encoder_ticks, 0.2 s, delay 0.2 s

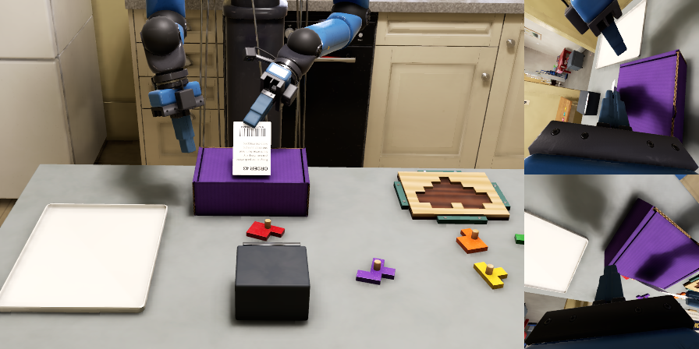R joints -6 3 108 11 -94 -31, 503 -125 136, 26 22 -94, -65 76 0, 0. L joints -25 -18 117 14 -40 94, 458 3 172, 71 -50 -50, -58 0 -82, 0. Torso joints 783. Base. Camera 1677 26 737, -87 0 -49, -1 100 1
1975,2083,3276,2172,980,1690,0,1764,1843,3379,2203,1593,3116,0,783,0,0,2048

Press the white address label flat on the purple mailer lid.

1975,2083,3276,2172,980,1690,0,1759,1837,3378,2201,1600,3119,0,783,0,0,2048
